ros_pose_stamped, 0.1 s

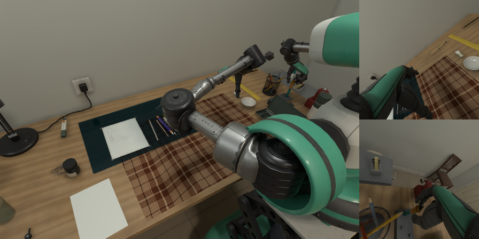R 484 -496 135, 1 -1 -100, -56 -83 0, 29, tips 15 25 124, 24 69 125, 7 69 125, -10 41 65, -22 40 58. L 495 -43 227, 0 0 -100, -100 0 0, 96, tips 15 12 123, 21 -106 124, 4 -106 125, -13 -107 122, -28 -104 102. Base. Camera -58 508 738, 64 -35 -68, -47 -88 1
right_pose: {position: {x: 0.4840, y: -0.4960, z: 0.1345}, orientation: {x: 0.955, y: -0.296, z: 0.006, w: 0.001}}
right_gripper: {position: 0.0288}
right_thumb: {thumb_x: 0.0152, thumb_y: 0.0251, thumb_z: 0.1243}
right_index: {index_x: 0.0240, index_y: 0.0688, index_z: 0.1255}
right_middle: {middle_x: 0.0066, middle_y: 0.0689, middle_z: 0.1251}
right_ring: {ring_x: -0.0097, ring_y: 0.0409, ring_z: 0.0646}
right_little: {little_x: -0.0217, little_y: 0.0398, little_z: 0.0583}
left_pose: {position: {x: 0.4952, y: -0.0429, z: 0.2268}, orientation: {x: 0.707, y: -0.707, z: -0.001, w: 0.001}}
left_gripper: {position: 0.0960}
left_thumb: {thumb_x: 0.0151, thumb_y: 0.0120, thumb_z: 0.1231}
left_index: {index_x: 0.0211, index_y: -0.1057, index_z: 0.1242}
left_middle: {middle_x: 0.0040, middle_y: -0.1062, middle_z: 0.1253}
left_ring: {ring_x: -0.0125, ring_y: -0.1069, ring_z: 0.1216}
left_little: {little_x: -0.0281, little_y: -0.1044, little_z: 0.1022}
base: {forward: 0.0000, left: 0.0000, turn_left: 0.000}

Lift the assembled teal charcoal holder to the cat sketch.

right_pose: {position: {x: 0.4829, y: -0.4959, z: 0.1349}, orientation: {x: 0.999, y: -0.045, z: 0.005, w: 0.002}}
right_thumb: {thumb_x: 0.0154, thumb_y: 0.0250, thumb_z: 0.1243}
right_index: {index_x: 0.0239, index_y: 0.0689, index_z: 0.1255}
right_ring: {ring_x: -0.0098, ring_y: 0.0409, ring_z: 0.0648}
right_little: {little_x: -0.0215, little_y: 0.0398, little_z: 0.0585}
left_pose: {position: {x: 0.4951, y: -0.0431, z: 0.2271}, orientation: {x: 0.707, y: -0.707, z: -0.001, w: 0.000}}
base: {forward: 0.0000, left: -0.0001, turn_left: 0.000}
